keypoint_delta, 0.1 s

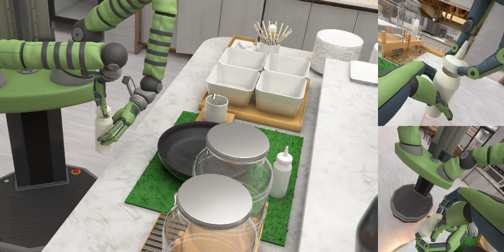R -221 782 1294, 2 100 -3, -37 3 93, 44, tips 16 10 146, 24 69 144, 6 69 144. L -230 890 1299, -75 61 -24, -24 9 97, 60, tips 14 -2 147, 23 -76 144, 6 -79 145. Camera 1013, 4 54 84, 100 -7 0

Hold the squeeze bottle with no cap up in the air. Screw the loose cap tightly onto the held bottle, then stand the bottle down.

R500509500496501513507501485t504538500i496475490m500486495 L500498500506503485499504514t502478502i498525492m501513497
